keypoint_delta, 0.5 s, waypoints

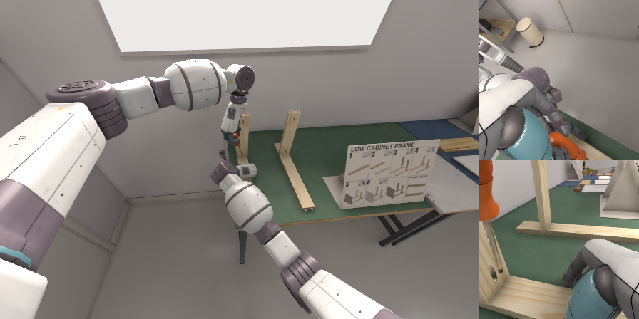R 30 718 597, -7 84 54, 99 1 12, 34, tips 21 20 153, 21 94 154, 9 56 79. L -16 486 617, 21 93 31, 39 -37 84, 11, tips 21 -42 152, 36 -76 154, 9 -71 154. Base. Head 2 46. Camera 1538, 0 72 70, 100 0 0

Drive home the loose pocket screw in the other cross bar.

R500500500515501501484500497t502529494i505471494m500500500 L509499500472505499521489521t504475491i495519492m500510496
